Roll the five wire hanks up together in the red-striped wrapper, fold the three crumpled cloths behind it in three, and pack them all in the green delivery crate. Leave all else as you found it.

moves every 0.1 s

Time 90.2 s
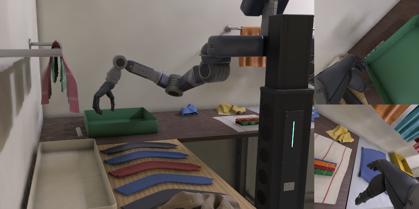C511 R677573712500600500507500600096t515488623i521606624m504606625r487607622l472604602e726569650 L440583655521598504596479517040t515481625i521426626m504425626r487425622l472423610e524557673

B515504500
B528508500
B537510501
B537510501
L499501500 B528507500
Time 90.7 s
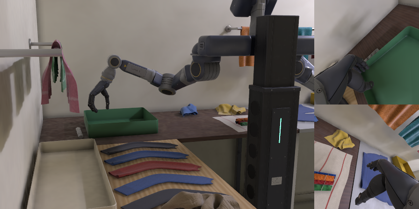C511 R668573728500600500507500600096t515488623i521606624m504606625r487607622l472604602e718569664 L431583670521598503596479517040t515481625i521426626m504425626r487425622l472423610e516557686

B513503500
hold
hold
hold
hold
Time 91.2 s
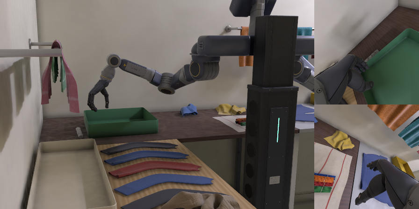C511 R668572727500600500507500600096t515488623i521606624m504606625r487607622l472604602e717569666 L431582669520598504596479517040t515481625i521426626m504425626r487425622l472423610e514557689

hold
hold
hold
hold
hold
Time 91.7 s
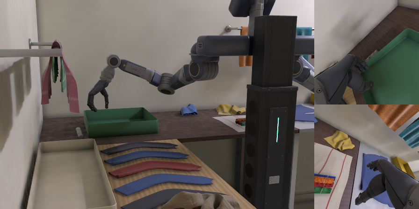C511 R668572728500600500507500600096t515488623i521606624m504606625r487607622l472604602e717569666 L431583670521598504596479517040t515481625i521426626m504425626r487425622l472423610e514557689

L496501499t500498500i500501500m500502500r500502500l500501500
L491502497
L485502495500499500500r500501500
L479503494
L472504492500498500500
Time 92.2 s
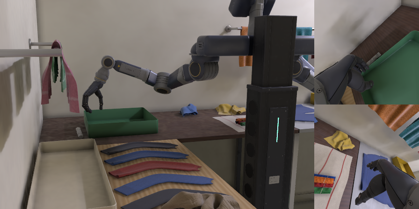C511 R668573728500600500507500600096t515488623i521606624m504606625r487607622l472604602e717569666 L424584669521598504596479518037t516479625i521427626m504427626r487427622l472424610e509556686

L467506491
L466507490500498501500
L468507491
L473508492500499501500
L479511494
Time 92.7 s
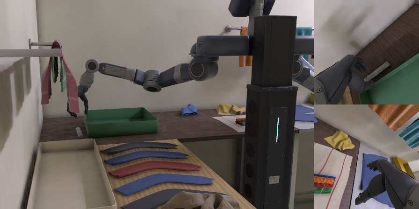C511 R667572728500600500507500600096t515488623i521606624m504606625r487607622l472604602e717569666 L406589664521598504595479521037t516479625i521427626m504427626r487427622l472424610e496552676

L486514496500499501500
L493517498
L498519499e500505499
L500519499
L501517499500500500500
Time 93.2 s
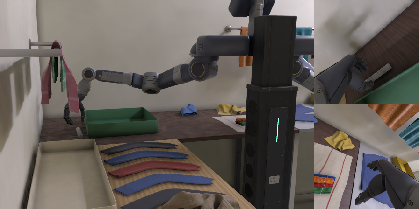C511 R667573728500600500507500600096t515488623i521606624m504606625r487607622l472604602e717569666 L403599663520598504595479522037t516479625i521427626m504427626r487427622l472424610e494554673

L501514499
L501510499
L501506499
L501502499
hold
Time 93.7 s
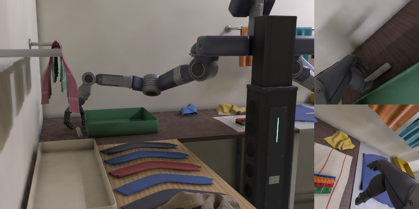C511 R667573728500600500507500600096t515488623i521606624m504606625r487607622l472604602e717569666 L403603663520598504595479522037t516479625i521427626m504427626r487427622l472424610e495556672

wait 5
L501498500
hold
hold
hold
L501501499t499498500i500502500m500502500r500502500l500503500
L501503499500500501500
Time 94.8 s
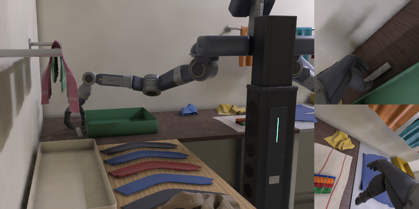C511 R667573728500600500507500600096t515488623i521606624m504606625r487607622l472604602e717569666 L403603663520598504595479522035t515478625i521428626m504428626r487428622l472426610e495556672

L501506499500500502500
L501508500500500502500
L502510500500500502500
L502510499499500503500
L501510499499500503500
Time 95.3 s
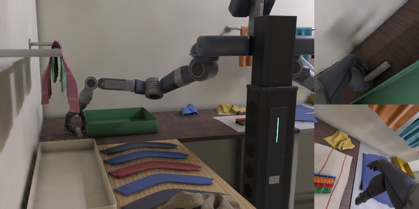C511 R667573728500600500507500600096t515488623i521606624m504606625r487607622l472604602e717569666 L403608663516599504596483522033t515477625i521429626m504429626r487429622l472427610e498560673

L501509500500500502500
L501506500500500502500
L501504499
hold
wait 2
Lt500493500i500506500m500506500r500505500l501505500
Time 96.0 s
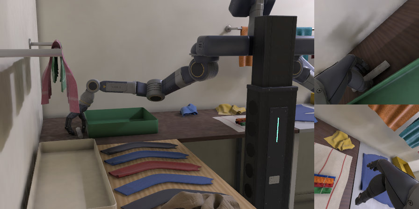C511 R668573728500600500507500600096t515488623i521606624m504606625r487607622l472604602e717569666 L403610663513599503597486522033t515477625i521429626m504429626r487429622l472427610e499563673

hold
Lt500499500i500506500m500506500r500505500l500505500
Li500506500m500506500r500505500l500505500
Lt500502499i500501499m500506499r500505500l500506500
Lm500506499r500505500l500506500
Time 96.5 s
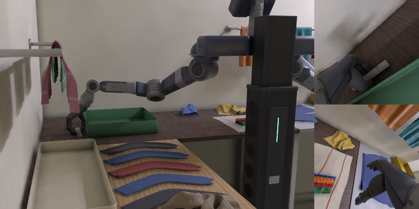C511 R667573728500600500507500600096t515488623i521606624m504606625r487607622l472604602e717569666 L403611663513599503597486522023t515475625i521437626m504438626r487436622l472434610e499563673

Lt501492498i500503499m500501499r500507500l500506500
Lt501483497i500508499m500501499
Lt502477494i499511498m500504498
Lt502478494i499511497m501506498r501504499
Li499512496r501505498l500501500
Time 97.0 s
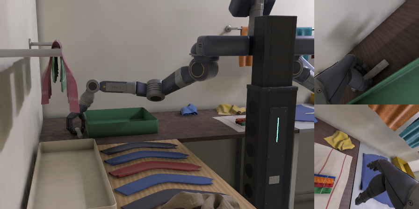C511 R668573728500600500507500600096t515488623i521606624m504606625r487607622l472604602e717569666 L403611663514599503597486522019t515472625i521438626m504439626r488442622l472441610e499563673

hold
Lt501478493
Lr500503499
hold
hold
L500499499
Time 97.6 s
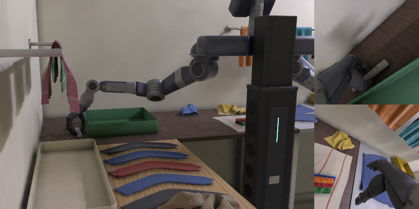C511 R668573728500600500507500600096t515488623i521606624m504606625r487607622l472604602e717569666 L403611663514599503597486522019t515472625i521438625m504439626r487442622l472442610e499563673

L500496499
L500493499500500499500
L499490499
L499488499500500499500r501504498
L499485499501500498500
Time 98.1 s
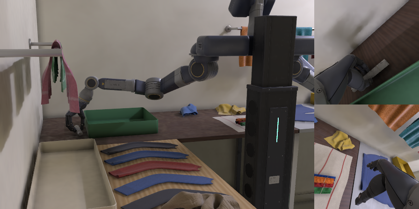C511 R667573728500600500507500600096t515488623i521606624m504606625r487607622l472604602e717569666 L403607663516599503596484522019t515472625i520438625m504439626r488443622l472442610e498561673

L499481499
L499478499
L500475499
L502474500e498486505
L505473501500501500500
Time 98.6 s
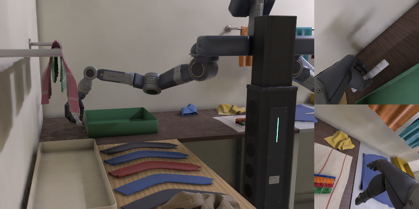C511 R667572728500600500507500600096t515488623i521606624m504606625r487607622l472604602e717569666 L403596663517599504596483522019t515472625i520438625m504439626r488443621l472442610e496555674

L512474504500503501500
L519476507500505502500
L526478511500508502500
L533479513500510503500
L534481513499509504500
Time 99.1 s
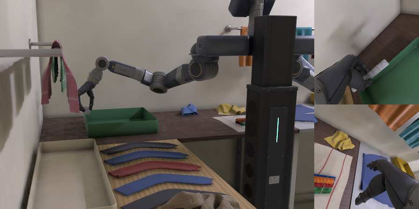C511 R667573728500600500507500600096t515488623i521606624m504606625r487607622l472604602e717569666 L416582669512599502599488509019t515472625i520438625m504439626r488443621l472442610e504554683

L531484512499508503500e526504518
L524488509500507502500
L516492506500505501500
L509496503500503500500
Lt500479493r500502499
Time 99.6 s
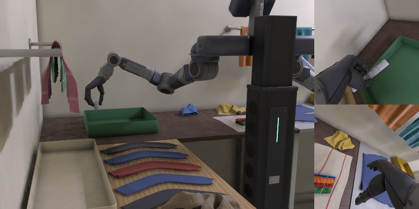C511 R668573728500600500507500600096t515488623i521606624m504606625r487607622l472604602e717569666 L425578673509600500600491499019t515472625i520438625m504439626r488443621l472442610e514556689

hold
L500499499
hold
L500498500
L500496501
L499493503
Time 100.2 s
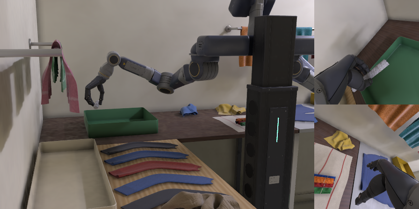C511 R667573728500600500507500600096t515488623i521606624m504606625r487607622l472604602e717569666 L425577673509600500600491499019t515472624i520438625m504439626r488442621l472442610e514556689

L498489507500501501500e496501497
L498484511500502501500e494503495
L498480515500504500500e492501494
L499476520501505500500e490499494
L502473526501506501500e491498495
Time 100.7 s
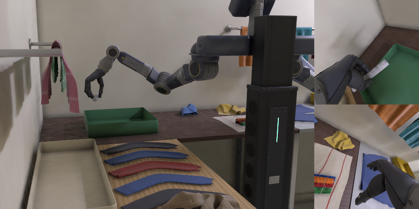C511 R667573728500600500507500600096t515488623i521606624m504606625r487607622l472604602e717569666 L424569679508600499600492495019t515472624i520438625m504439626r488442621l472442610e510556687

L506471533500508501500e492498495
L512470540500511501500e493498495
L519472546501513501500e495499496
L527476552501516501500e497501497
L536481557501519501500e501505498
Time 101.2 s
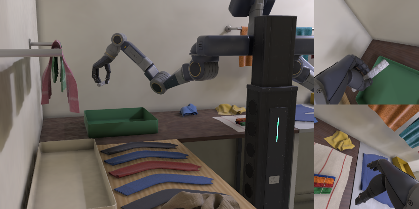C511 R667573728500600500507500600096t515488623i521606624m504606625r487607622l472604602e717569666 L432553704505600498596494472019t515472624i520438625m504439626r488442621l472442610e506555684

L546488560502522501500e504509499
L556497561502524501500t499479494i500511497e506514498
L565506558502525501500e508520496
L573515553502525501500e509525494
L577523545502525500500e510528491
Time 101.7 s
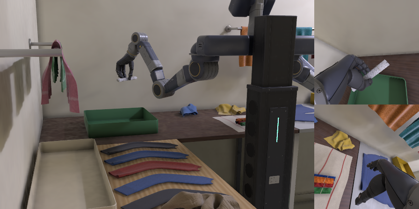C511 R668573728500600500507500600096t515488623i521606624m504606625r487607622l472604602e717569666 L463554736501600497575497434019t514472625i521438626m504439626r488442621l472442610e510564683

L578529535502525500500e510529489
L576532525502523500500e510530486
L572533516502521500500e509528484
L565531508502519499500e508525483
L556528502502516499500e507522483
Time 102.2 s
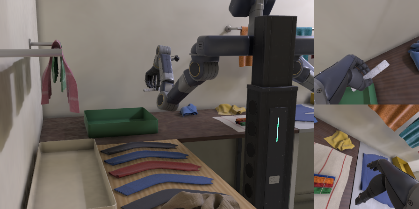C511 R668573728500600500507500600096t515488623i521606624m504606625r487607622l472604602e717569666 L499570748499600498546499411019t514472625i521438626m504439626r488442621l472442610e514578675

L547525498502513499500e505518484
L537520496501510499500e504514487
L528515495501507499500e503510490
L519510496501505499500e502507493
L510505497500503500500
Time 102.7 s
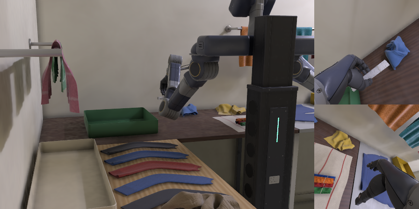C511 R668573728500600500507500600096t515488623i521606624m504606625r487607622l472604602e717569666 L521582747500600500527500404019t514472625i521438626m504439626r488442621l472442610e517586668

L504501498
hold
hold
L499499499
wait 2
L499499499
L498500499
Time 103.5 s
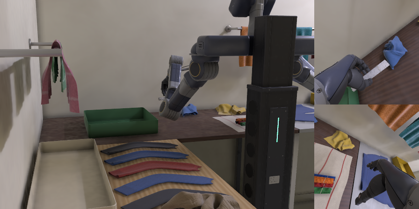C511 R668573728500600500507500600096t515488623i521606624m504606625r487607622l472604602e717569666 L522583747500600500526500403019t514472625i521438626m504439626r488442621l472442610e517586668

hold
hold
L500499499
hold
B498498500
B492493500
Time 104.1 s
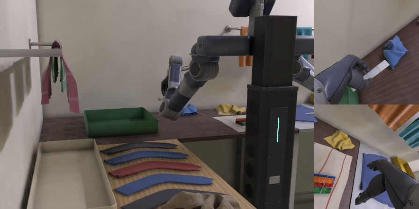C511 R668573728500600500507500600096t515488623i521606624m504606625r487607622l472604602e717569666 L522583747500600499526499403019t514472625i521438626m504439626r488442621l472442610e517586668

B482485500
B473476500
B465469500
B459464500
Lt501479493i500511496m499506497 B455461500
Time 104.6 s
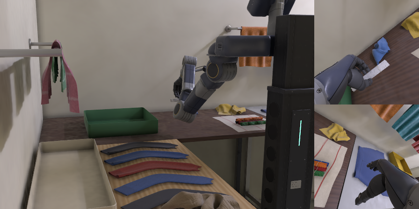C511 R688573714500600500507500600096t515488623i521606624m504606625r487607622l472604602e734569654 L541583734500600500526500403019t514472625i521438626m504439626r488442621l472442610e534586656

B452459500
B452458500
B453459500
B456462500
B461466500
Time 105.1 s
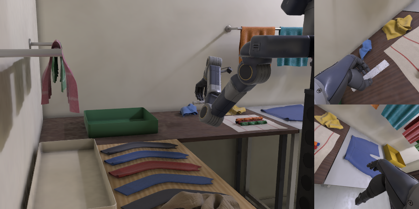C511 R716573696499600500507500600096t515488623i521606624m504606625r487607622l472604602e762569636 L570582715499600500526500403019t515472625i522438625m503439625r488442621l472442610e562586637

B468472500
B475479500
B484486500
B493494500
hold
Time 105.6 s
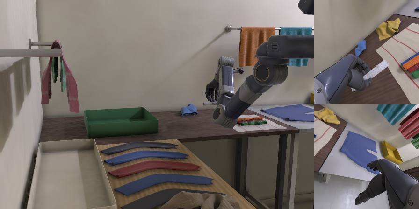C511 R726573688499600500507500600096t515488623i521606624m504606625r487607622l472604602e775569627 L580582707499600500526500403019t515472625i522438625m503439625r488442621l472442610e575586628

hold
hold
hold
hold
hold
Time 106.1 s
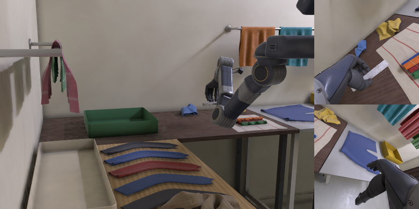C511 R726573688500600500507500600096t515488623i521606624m504606625r487607622l472604602e775569627 L580583708500600500526500403019t515472625i522438625m503439625r488442621l472442610e575586629

hold
hold
hold
L505500499501500500500
L511501499502500501500
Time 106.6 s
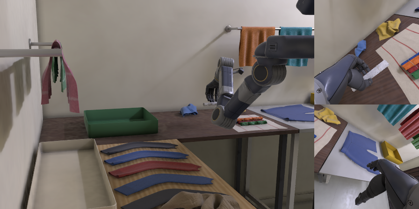C511 R726573689500600500507500600096t515488623i521606624m504606625r487607622l472604602e775569627 L580583708500600500526500403019t515472625i522438625m503439625r488442621l472442610e575586629

L520504500504500501500
L527506501506501501500
L535507502507501502500
L540508502508500502500
L542509502509500502500
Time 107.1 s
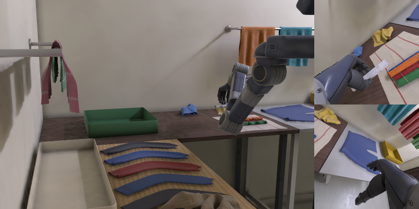C511 R726573689500600500507500600096t515488623i521606624m504606625r487607622l472604602e775569627 L599587710496599513525513404019t515472625i522438625m503439625r488442621l472442610e582592626

L542509502509501502500
L542509502509501502500
L541509502508501502500
L537509501508501502500e511505496
L533510501507500501500e509505496
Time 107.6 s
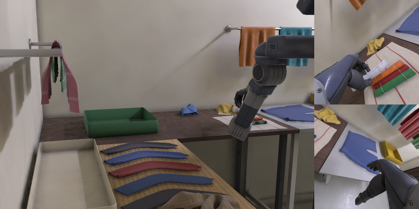C511 R726573689500600500507500600096t515488623i521606624m504606625r487607622l472604602e775569627 L620592712493596528523529407019t515472625i522438625m503439625r488442621l472442610e591597623

L526511501506500501500e508505495
L521512502505500501500
L515511502505500501500
L510509501504500500500
L507506500502501500500
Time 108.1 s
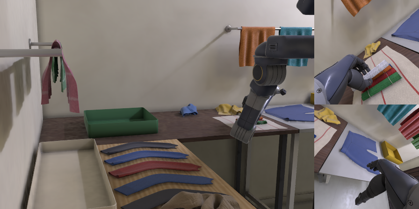C511 R726573689500600500507500600096t515488623i521606624m504606625r487607622l472604602e775569627 L630598714491593535522536410019t515472625i522438625m503439625r488442621l472442610e595599620

L504503499501500500500
L502501499501500500500
L500500499
hold
hold
L499500499
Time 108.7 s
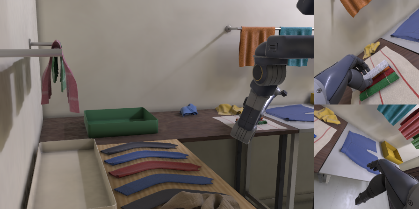C511 R726573689500600500507500600096t515488623i521606624m504606625r487607622l472604602e775569627 L631599714491593537522538410019t515472625i522438625m503439625r488442621l472442610e595600619

L499501499
L499503498
L499505498
L499506498
L499507498
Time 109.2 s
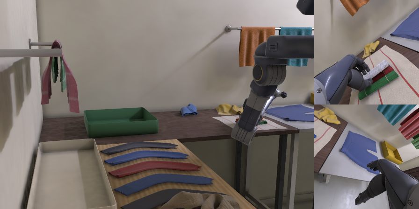C511 R726573689500600500507500600096t515488623i521606624m504606625r487607622l472604602e775569627 L631601714491593536522538410019t515472625i522438625m503439625r488442621l472442610e595600617

L499506498
L499505498
L499504499
hold
L500501499
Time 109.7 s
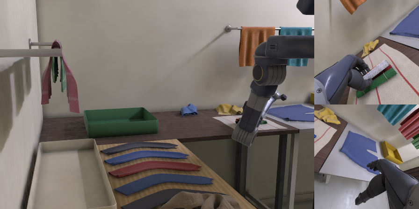C511 R726573689500600500507500600096t515488623i521606624m504606625r487607622l472604602e775569627 L630604713491593537522538410019t515472625i522438625m503439625r488442621l472442610e596601615

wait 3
Lt500489497i499506498m501503499r500502499
Lt499500500i500501500m500501500r500501500
Lt500501500i500498500m500498500r500498500l500498500
Lt500502500i500497500m499497500r500497500l500497500
Lt500502500i500496500m500496500r500495500l500495500
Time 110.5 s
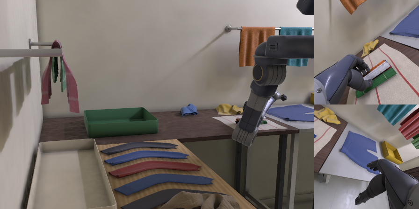C511 R726573689500600500507500600096t515488623i521606624m504606625r487607622l472604602e775569627 L631605713491593536522538410022t514475625i521437626m503438625r488441621l472441610e596601615

Lt500506500i500492500m500491500r500490500l501491500
Lt501503500r500490500l500488500
Lm501495500r500492500l500491500
Ll500494499
hold
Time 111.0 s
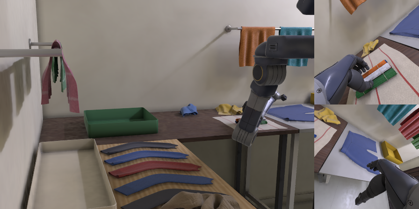C511 R726573689500600500507500600096t515488623i521606624m504606625r487607622l472604602e775569627 L631604713491593537522538410035t515479625i521428625m504429626r488429621l473427609e596601615

Lt500499500l500499500
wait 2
R495501499500499500500t500508501i500492501m500492500r500492500l500494503 L499498498t500496499i500502499m500501499r500502500l500502500
R490503500500497500500t500512501i500488501m500488500r500488500l500491505 L499496498499501500500t500491498i499504499m500502499
R482506501500495500500t500513501i500487501m500488500r500488500 L498493498498501500500t500497499i500501500m500501500
R475508501500494500500t500512500i500489500m500488500r500488500l501494503 L498491498498500500500t500494499i500503500m500502500
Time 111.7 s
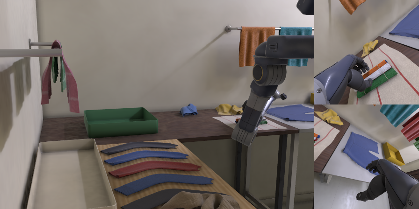C511 R722574689500600500503500600080t515500624i521593626m504595625r488595622l472596606e774570629 L630603713491593535521536409026t515472623i521431625m504430625r488430621l472428609e595601616

R469511502500493500500t500512500i500489500m500488500r500488500l501491503 L498489496497500499500t501489497i500505499m500503499
R466512503501491500500t500512500i500490500m500488500r500488500l501489502 L496488495497501499500t500504501i500500501m500501500
R464513503501490500500t500512500i500489500m500488500r500488500l500487501e491502522 L494489492496502499500i500497501m500499501
R463513503500490500500t500510500i500488500m500488500r500488500e490500524 L492490488495503499500
R463513503500491500500t500509500i500490500m500490500r500493500l499491499e488502525 L490493485495504499500i500499500
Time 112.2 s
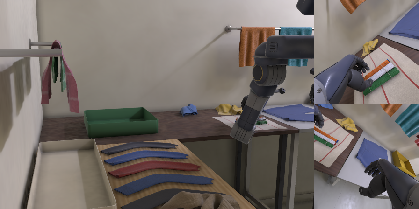C511 R704581691500600500487500599043t515518625i521576626m504576625r488576622l473579610e769572641 L628598709494596529519529406029t515474624i521431626m504431625r488430621l472428609e594600619

R463513503500491500500t500502500m500495500r500495500l500497500e486503524 L488496483495504499500
R463513502500490500500t500503500m500497500r500497500l500495500e485504523 L487499481495505499500
R463513503501490500500i500497500e484503522 L486500479495505500500
R463513503501490500500t501511498i500494498m500497499e483503522 L486501478495505500500
R464513503500491501500t500503499i500498499m500499499e482503521 L486500479495505499500
